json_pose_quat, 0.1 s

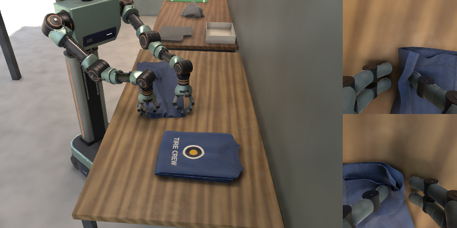R 576 -72 20, -17 16 -97, -65 -76 -1, 27, tips 0 -24 146, 12 20 146, -12 19 147. L 698 70 19, 12 -10 -99, -65 -76 0, 21, tips 0 20 145, 12 -18 146, -12 -19 147. Base. Camera 1532 -946 924, -55 60 -58, 74 67 0
{"right": {"position": [0.576, -0.072, 0.020], "rotation": [0.047, -0.932, 0.343, 0.108], "gripper": 0.027, "thumb": [0.000, -0.024, 0.146], "index": [0.012, 0.020, 0.146], "middle": [-0.012, 0.019, 0.147]}, "left": {"position": [0.698, 0.070, 0.019], "rotation": [0.026, 0.936, -0.343, 0.073], "gripper": 0.021, "thumb": [0.000, 0.020, 0.145], "index": [0.012, -0.018, 0.146], "middle": [-0.012, -0.019, 0.147]}, "base": [0.000, 0.000, 0.000]}

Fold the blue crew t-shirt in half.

{"right": {"position": [0.576, -0.073, 0.017], "rotation": [0.046, -0.932, 0.343, 0.110], "gripper": 0.000, "thumb": [0.000, -0.004, 0.138], "index": [0.012, 0.006, 0.141], "middle": [-0.012, 0.005, 0.142]}, "left": {"position": [0.698, 0.071, 0.014], "rotation": [0.026, 0.936, -0.342, 0.071], "gripper": 0.000, "thumb": [0.000, 0.006, 0.140], "index": [0.012, -0.007, 0.143], "middle": [-0.012, -0.007, 0.143]}}
